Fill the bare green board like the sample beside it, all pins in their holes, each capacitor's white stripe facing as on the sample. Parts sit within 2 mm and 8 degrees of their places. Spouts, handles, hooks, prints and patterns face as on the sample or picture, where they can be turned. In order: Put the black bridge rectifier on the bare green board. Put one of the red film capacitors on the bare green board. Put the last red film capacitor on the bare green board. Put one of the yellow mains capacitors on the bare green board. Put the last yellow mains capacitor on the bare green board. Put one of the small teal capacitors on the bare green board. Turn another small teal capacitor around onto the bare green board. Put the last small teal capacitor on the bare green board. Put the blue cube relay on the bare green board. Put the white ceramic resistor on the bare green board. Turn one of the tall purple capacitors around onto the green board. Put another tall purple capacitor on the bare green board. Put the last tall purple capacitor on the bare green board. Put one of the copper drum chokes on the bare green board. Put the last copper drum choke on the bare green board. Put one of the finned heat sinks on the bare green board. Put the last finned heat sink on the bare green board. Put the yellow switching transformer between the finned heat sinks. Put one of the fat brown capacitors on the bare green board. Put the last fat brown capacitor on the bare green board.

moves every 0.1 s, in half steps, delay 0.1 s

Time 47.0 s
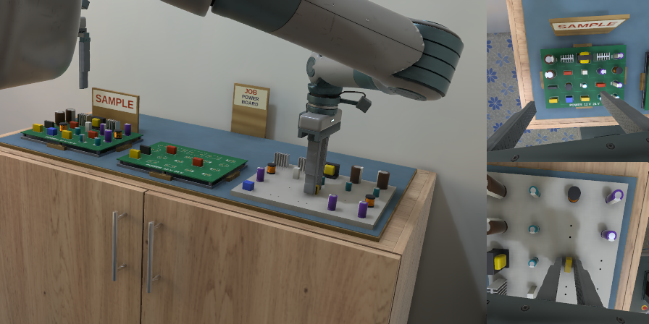C518 R547605534500600500451500413024e565521453 L388573610500600500594500466128e312519573

hold
R498498499
hold
R498486499
R498472499
R496450500
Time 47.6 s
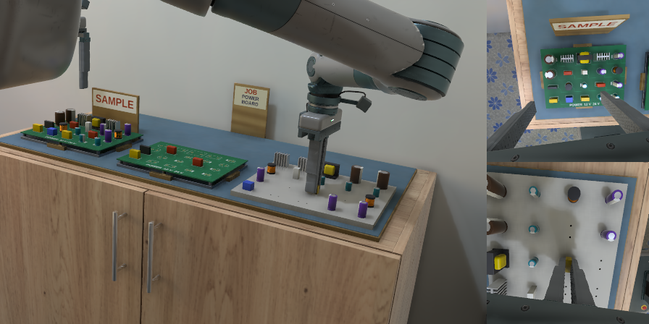C518 R547604534500600500451500413010e565521453 L388573610500600500594500466128e312519573

R488432500
R458432509
R423440519e496492541
R388460530500498500500e485508565
R363474537500496500500e476518585
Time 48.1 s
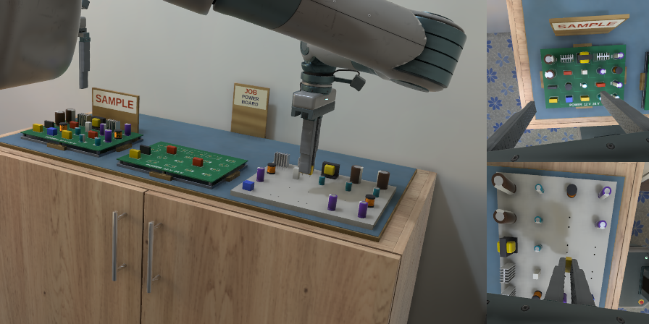C518 R538593537500600500451500413010e566518456 L388572610500600500594500466128e312519573

R352486540
R345492540500496500500
R346494539499496502500
R345496540499494502500
R345498540
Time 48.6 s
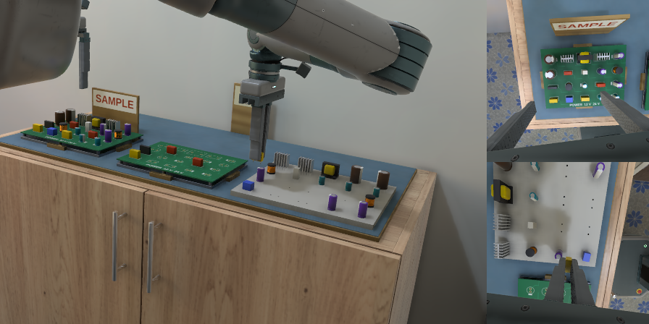C518 R513591544500600500453500412010e560523471 L388573610500600500594500466128e312519573

R345498540500496500500
R344500539500496500500
R346502539502496501500
R354506536502496501500
R368512532502496501500
